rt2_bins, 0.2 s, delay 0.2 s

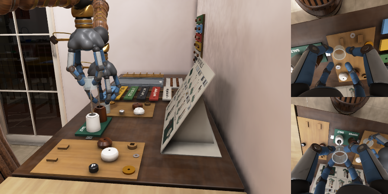R 564 -42 214, 1 0 -100, 57 82 0, 44, tips 0 -31 179, 32 0 179, 0 33 179, -32 0 178. L 551 156 78, 0 0 -100, -58 82 0, 63, tips 0 41 179, 41 0 179, 0 -42 179, -41 0 179. Base. Camera 862 -802 390, -11 95 -30, 99 11 -1

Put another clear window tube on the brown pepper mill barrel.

0 127 127 120 128 128 128 216 128 128 128 128 128 128 128 128 128 128 128 128 128 128 118 128 128 128 173 128 128 128 128 128 128 128 128 128 128 128 128 128 128 128
